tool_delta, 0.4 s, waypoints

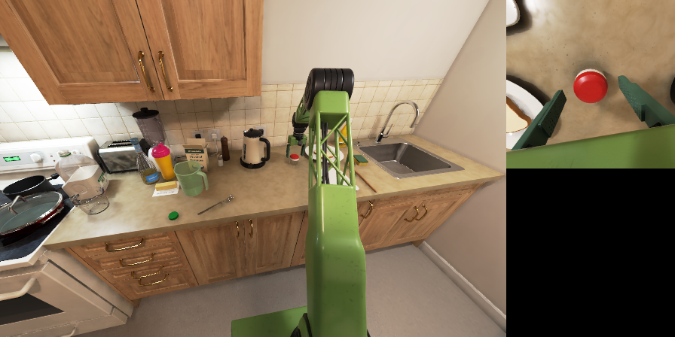R 281 586 980, 0 100 1, -98 0 -22, 94. Base. Head -9 35. Camera 1566, 0 58 81, 100 0 0

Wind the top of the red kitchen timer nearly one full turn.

R527510433508479500510 B500500500
